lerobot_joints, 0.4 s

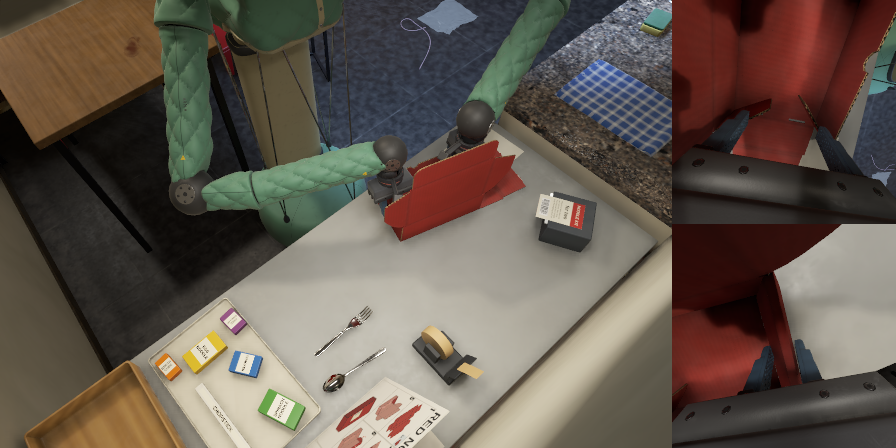R joints 42 31 -64 110 42 -98 75, 668 -52 40, 15 -3 -99, -17 -99 0, 31. L joints 82 43 -106 108 78 -72 -31, 694 158 83, -2 0 -100, -99 16 2, 94. Torso joints 831. Base. Camera 1205 -505 1151, -45 23 -86, 54 84 -5
{"right_j1.pos": 42.1, "right_j2.pos": 30.6, "right_j3.pos": -64.0, "right_j4.pos": 110.4, "right_j5.pos": 42.2, "right_j6.pos": -97.9, "right_j7.pos": 74.6, "right_grip.pos": 28, "left_j1.pos": 81.6, "left_j2.pos": 42.8, "left_j3.pos": -105.7, "left_j4.pos": 108.4, "left_j5.pos": 77.8, "left_j6.pos": -72.3, "left_j7.pos": -31.1, "left_grip.pos": 85, "t1.pos": 830.8, "forward.pos": 0.0, "left.pos": 0.0, "turn_left.pos": 0.0}

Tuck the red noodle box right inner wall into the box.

{"right_j1.pos": 41.4, "right_j2.pos": 31.8, "right_j3.pos": -65.7, "right_j4.pos": 112.3, "right_j5.pos": 35.9, "right_j6.pos": -95.5, "right_j7.pos": 75.4, "right_grip.pos": 28, "left_j1.pos": 80.9, "left_j2.pos": 42.5, "left_j3.pos": -106.1, "left_j4.pos": 107.5, "left_j5.pos": 78.0, "left_j6.pos": -72.1, "left_j7.pos": -31.4, "left_grip.pos": 86, "t1.pos": 829.5, "forward.pos": 0.0, "left.pos": 0.0, "turn_left.pos": 0.0}
